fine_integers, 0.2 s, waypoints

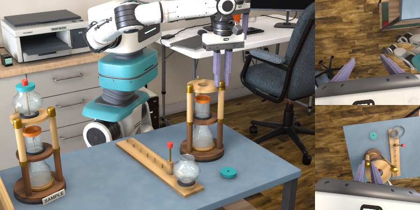R 538 -257 273, 0 0 -100, -77 -64 0, 22. L 400 381 258, 0 1 -100, -54 -84 0, 100. Base. Camera 950 -1609 779, -40 83 -39, 90 43 -2
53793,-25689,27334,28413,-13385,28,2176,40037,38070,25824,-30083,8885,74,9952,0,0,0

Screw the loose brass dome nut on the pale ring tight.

53788,-25697,27234,24908,-19268,11,31,40053,38059,25830,-30083,8884,78,9952,0,-2,-2
